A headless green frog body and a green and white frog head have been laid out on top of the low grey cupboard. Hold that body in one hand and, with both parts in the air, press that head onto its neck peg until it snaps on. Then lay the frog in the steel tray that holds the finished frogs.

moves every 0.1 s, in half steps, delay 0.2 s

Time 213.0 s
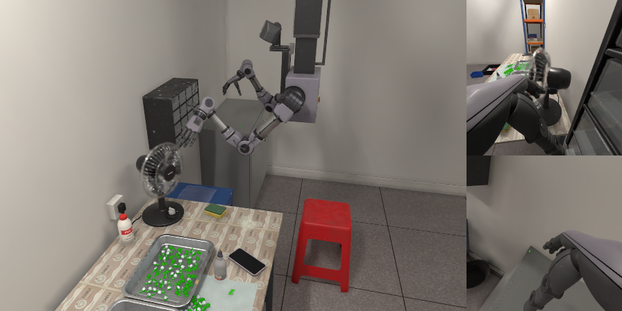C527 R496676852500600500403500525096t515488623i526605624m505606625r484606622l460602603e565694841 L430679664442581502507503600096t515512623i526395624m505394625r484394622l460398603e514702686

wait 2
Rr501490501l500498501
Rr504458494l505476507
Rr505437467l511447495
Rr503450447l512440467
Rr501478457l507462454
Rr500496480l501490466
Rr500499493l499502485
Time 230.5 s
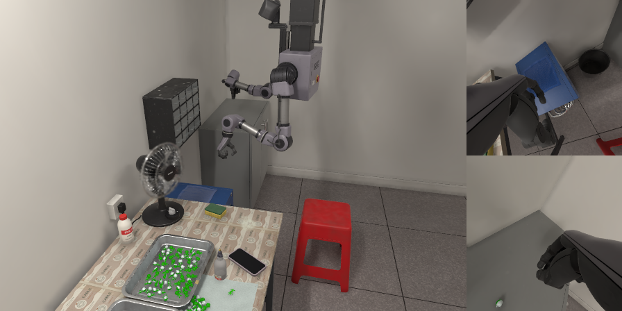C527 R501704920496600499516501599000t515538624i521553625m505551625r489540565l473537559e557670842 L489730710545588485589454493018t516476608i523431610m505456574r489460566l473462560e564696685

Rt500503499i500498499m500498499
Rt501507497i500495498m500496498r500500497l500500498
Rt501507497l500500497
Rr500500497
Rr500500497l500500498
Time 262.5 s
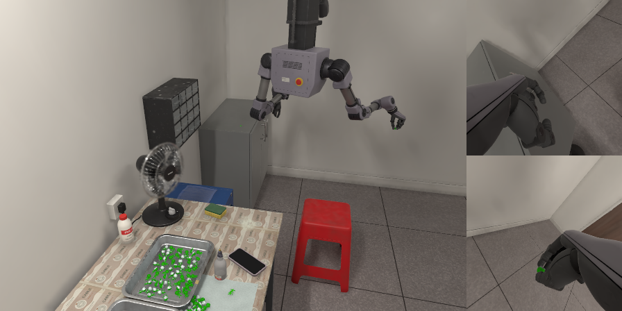C527 R778730812500600500599500515008t515533625i521557626m505555625r488542558l472539552e688682759 L577730872477588459476454414018t516476608i523431610m505456574r489460566l473462560e539696805

R492506502499494503500 L499500503500506500500
R483514506498488505500 L495502504498512501500
R474524510498482510500 L494504507496518502500
R466530512497476512500 L494504510496522502500
R459534513496470515500 L493504512498526501500
R454536515498466514500 L491504513496530502500
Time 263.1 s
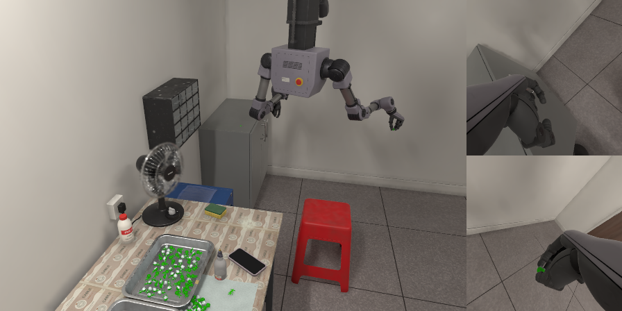C527 R775732813496600499597504523008t515533625i521557626m505555625r488542558l472539552e687683759 L576731873473588460469453417018t516476608i523431610m505456574r489460566l473462560e537696807

R450536517500464513500 L489502514496532500500
R452532516502466513500t502510498m500498500 L487502515496532500500
R452528516502466513500 L487502515496530502500
R452528516503464512500 L491502513496530502500
R453524518505464511500 L489502514496530500500
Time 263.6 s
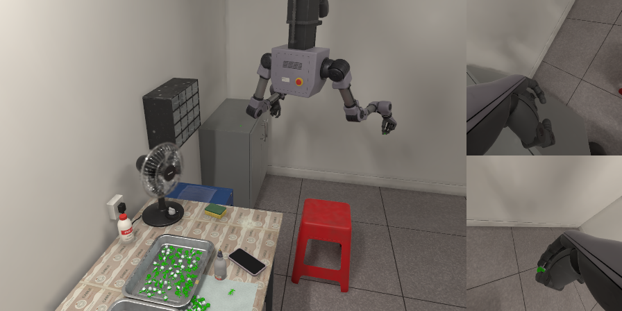C527 R762742817485599494584516551008t515533625i521557626m505555625r488542558l472539552e684685758 L573732876462586466448450431018t516476608i523431610m505456574r489460566l473462560e532694813

R451522519507466510500 L487502515496530500500
R449522519509466509500 L486502518498530501500
R449520519510464506500 L487500515497530499500
R451518519512464506500 L486500513496532500500
R449516519512466506500 L483500515496532500500
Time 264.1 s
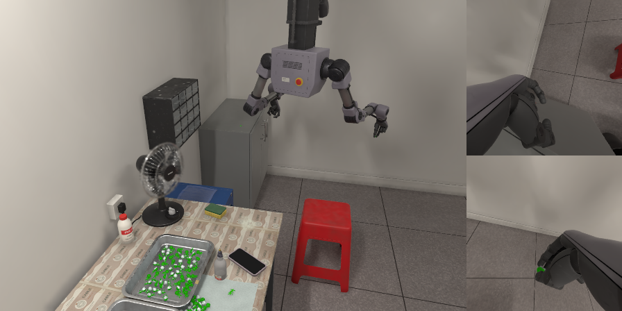C527 R748748822478597493561519577008t515534625i521557626m505555626r488542558l472539552e681687757 L569732881452585476432447450018t516476608i523431610m505456574r489460566l473462560e528692819

R451512519513466505500 L485502516496530500500
R451512519515466504500 L485502516496530500500
R451510519517466503500 L485500516497532499500
R452508520518468500500 L484498514497530499500
R451506523520468500500 L482500513495530498500
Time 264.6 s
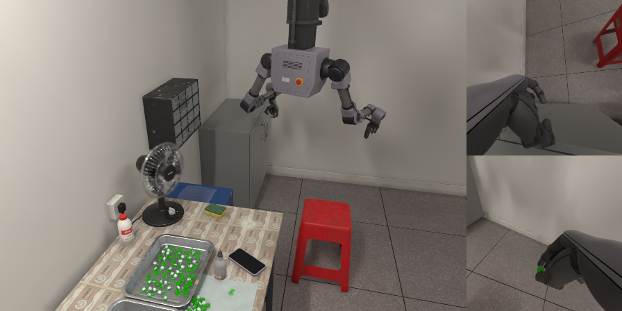C527 R734753827477597496531511594008t515534625i521557626m505555626r488542558l472539552e678688756 L565732886447584487420445475018t516476608i523431610m505456574r489460566l473462560e522688825

R450504521521470499500 L482500513495530498500
R452500520522470500500 L482500513495530498500
R454498520523470498500 L481502511495532498500
R456496523525472497500 L478502510495532498500
R455496521525474497500 L477502508495530498500
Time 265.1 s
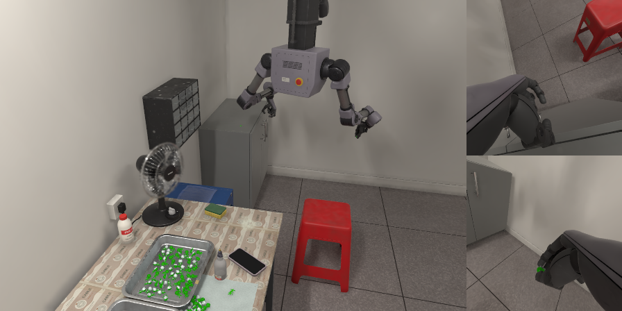C527 R721754833477597508502493600008t515534625i521557626m505555626r488542558l472539552e675690755 L560732890446584500416446501018t516476608i523431610m505456574r489460566l473462560e517684830

R455494521527476496500 L477502507493530499500
R457490522529476495500t501509497i499494499m500497498 L476502505493530499500
R457486522531478494500 L475504503492530497500
R457484522531480494500 L473504504492530497500
R458484520530482493500 L471504500492528497500
